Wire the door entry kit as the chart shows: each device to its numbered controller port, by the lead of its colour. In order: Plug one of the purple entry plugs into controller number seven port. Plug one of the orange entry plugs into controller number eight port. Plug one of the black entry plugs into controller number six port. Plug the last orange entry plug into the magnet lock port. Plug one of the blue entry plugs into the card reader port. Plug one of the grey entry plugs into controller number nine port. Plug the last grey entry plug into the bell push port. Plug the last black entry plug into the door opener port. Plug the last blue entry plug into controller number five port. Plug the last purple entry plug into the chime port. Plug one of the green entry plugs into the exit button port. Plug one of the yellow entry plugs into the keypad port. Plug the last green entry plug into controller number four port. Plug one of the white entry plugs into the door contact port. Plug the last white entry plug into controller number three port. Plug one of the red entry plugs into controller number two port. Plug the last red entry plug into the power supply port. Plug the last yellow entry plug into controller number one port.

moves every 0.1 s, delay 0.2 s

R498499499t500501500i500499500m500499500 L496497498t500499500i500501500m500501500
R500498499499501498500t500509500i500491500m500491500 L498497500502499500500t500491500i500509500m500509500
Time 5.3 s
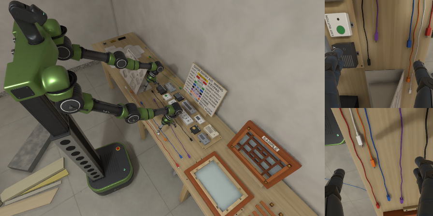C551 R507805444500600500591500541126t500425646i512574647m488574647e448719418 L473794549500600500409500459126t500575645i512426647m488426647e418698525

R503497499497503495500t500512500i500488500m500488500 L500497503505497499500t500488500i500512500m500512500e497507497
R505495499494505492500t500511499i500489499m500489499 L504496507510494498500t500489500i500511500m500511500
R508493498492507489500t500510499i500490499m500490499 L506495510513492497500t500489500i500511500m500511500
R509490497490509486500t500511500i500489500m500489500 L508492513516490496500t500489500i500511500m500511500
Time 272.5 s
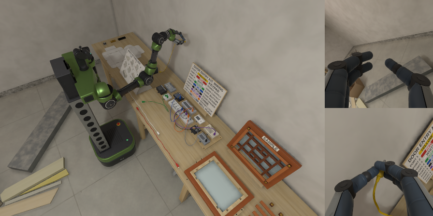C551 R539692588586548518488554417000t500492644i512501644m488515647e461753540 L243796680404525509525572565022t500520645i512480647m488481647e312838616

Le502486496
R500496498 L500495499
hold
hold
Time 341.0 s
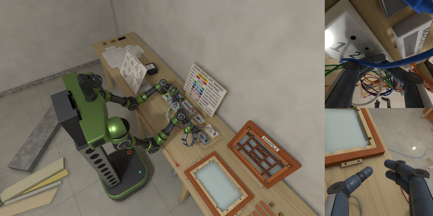C551 R548795404499564424408470476022t500480645i512518646m488519646e478813410 L534819523533577445593464507000t500507643i512504642m488487647e428805509

L499498499
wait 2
Lt500478487m500525488
Lt500483490i500505496m500521490
Lt500496497i500493501m500509495
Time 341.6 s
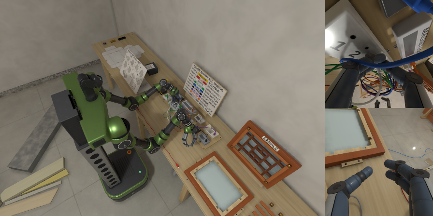C551 R548795404499564424408470476022t500480645i512518646m488519646e478813410 L534819523533577445593465507000t500507643i512504642m488487647e428805509

L500499500t500509502i500483504m500497499
Lt500513502i500481504m500495499
L499499500t500514503i500484504m500494500
Lt500507501i500485503
Lt500502500i500494501m500498500
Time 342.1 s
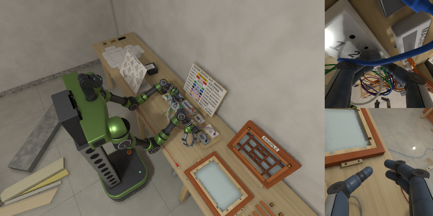C551 R548795404499564424408470476022t500480645i512518646m488519646e478813410 L535819523533577446593464507013t500517645i512489645m488483647e428805509

Lt500499500m500501500
Lm500501500
hold
L499501500i500498501
Li500497501
L497495502501500499500
L493486506502499497500
L486474509505499496500i500497501
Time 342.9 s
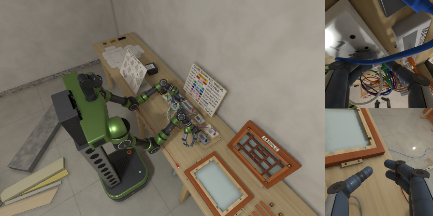C551 R548795404499564424408470476022t500480645i512518646m488519646e478813410 L534819523533577446593464506021t500520646i512482646m488481647e428805509

L479464509508498496500i500501500
L471458507514498497500
L464457504518497499500
L459461500521496501500
